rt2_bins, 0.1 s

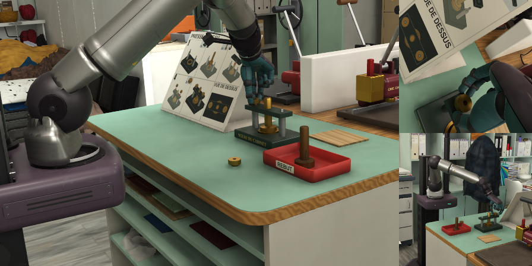R 599 236 107, -1 -2 -100, 74 67 -2, 31, tips 15 24 124, 24 70 126, 6 70 125, -10 40 64, -21 40 57. Camera -53 -908 382, 38 89 -27, 91 -41 -7

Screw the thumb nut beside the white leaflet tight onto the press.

0 127 128 128 128 129 165 172 128 128 128 128 128 128 128 128 128 128 128 129 128 128 128
